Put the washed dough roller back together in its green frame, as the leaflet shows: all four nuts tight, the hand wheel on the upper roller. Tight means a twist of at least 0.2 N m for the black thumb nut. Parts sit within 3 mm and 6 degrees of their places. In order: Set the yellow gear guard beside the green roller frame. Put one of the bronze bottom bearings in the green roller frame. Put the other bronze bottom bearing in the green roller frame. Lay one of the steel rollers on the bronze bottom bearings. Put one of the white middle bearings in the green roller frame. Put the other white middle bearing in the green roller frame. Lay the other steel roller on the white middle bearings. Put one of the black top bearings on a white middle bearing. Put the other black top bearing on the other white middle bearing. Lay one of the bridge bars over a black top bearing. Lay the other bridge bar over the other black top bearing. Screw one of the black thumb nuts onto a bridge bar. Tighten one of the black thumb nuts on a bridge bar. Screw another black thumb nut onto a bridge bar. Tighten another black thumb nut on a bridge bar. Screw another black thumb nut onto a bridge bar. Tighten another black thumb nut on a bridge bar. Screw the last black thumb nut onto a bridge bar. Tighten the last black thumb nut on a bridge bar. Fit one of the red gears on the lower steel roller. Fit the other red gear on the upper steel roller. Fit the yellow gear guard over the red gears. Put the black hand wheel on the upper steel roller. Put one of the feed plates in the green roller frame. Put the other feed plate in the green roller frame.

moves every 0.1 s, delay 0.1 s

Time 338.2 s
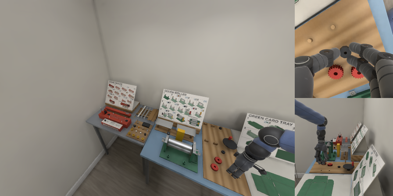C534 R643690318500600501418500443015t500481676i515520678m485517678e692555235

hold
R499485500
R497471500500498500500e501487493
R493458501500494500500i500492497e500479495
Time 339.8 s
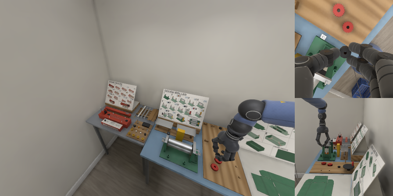C534 R609658330500600501518501402014t500481676i515519678m485517677e682534261

R466496511500468501500e485495528
R465497511500467501500
R465497512501467500500
R466496511501468500500
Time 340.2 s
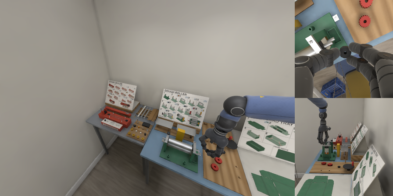C534 R595656334500600500563500422014t500481676i515519678m485517677e675531274

R466496511500468500500e481495528
R466497511500467500500e480494528
R466497511500467500500e478494528
R466496511500467501500e479494525
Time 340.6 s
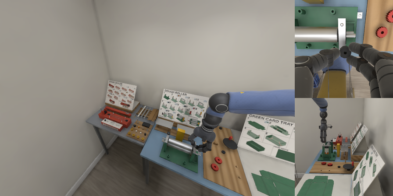C534 R579656340500600500594500467014t500481676i515519678m485517677e663527291

R465496511500467501500
R465496511500467500500
R466497511501468500500
R466497511501468500500
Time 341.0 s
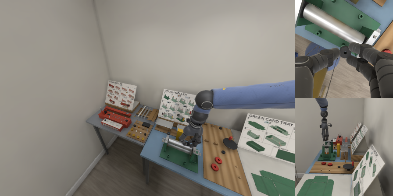C534 R567655344500600500599500510014t500481676i515519678m485517677e654525300

R466497511500467500500
R466496511500468500500e473493522
R466496511500468501500e472491520
R467498511501468501500
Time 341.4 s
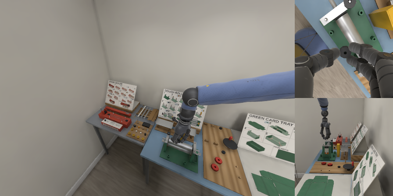C534 R551654350500600500579500561014t500481676i515519678m485517677e638521313

R469500510501470500500
R477507507500479500500
R486513503500488500500
R494511501
